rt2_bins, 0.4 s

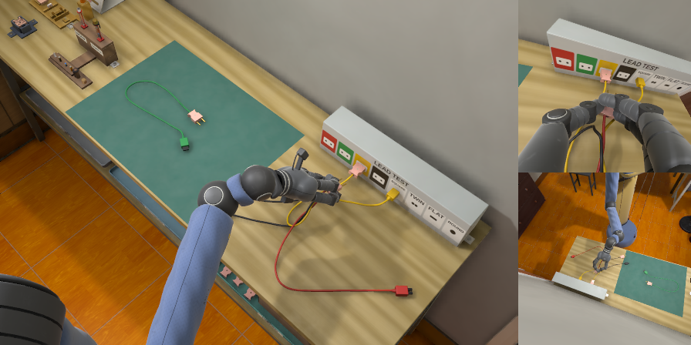R 670 -683 91, 41 -66 -63, -70 -67 25, 1, tips 0 -12 176, 15 0 170, -15 24 178. Base. Camera -94 -513 1261, 56 0 -83, 0 -100 0

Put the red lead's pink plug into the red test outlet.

0 192 153 128 128 129 167 255 128 128 128 128 128 128 128 128 128 128 128 128
